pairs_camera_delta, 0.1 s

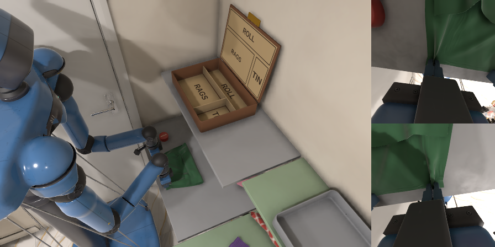R -102 312 1304, 6 65 76, 36 70 -62, 7. L -164 193 1411, 6 65 76, 36 69 -62, 5. Base. Camera 1196, -5 -65 -75

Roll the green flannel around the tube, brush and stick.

R: position x=+0 y=+2 z=+2 rotation rx=+0.0 ry=-0.2 rz=+0.1 grip=-1 | L: position x=+0 y=+2 z=+1 rotation rx=+0.0 ry=-0.1 rz=+0.1 grip=-5 | base forward=+0 left=+0 turn_left=+0.0
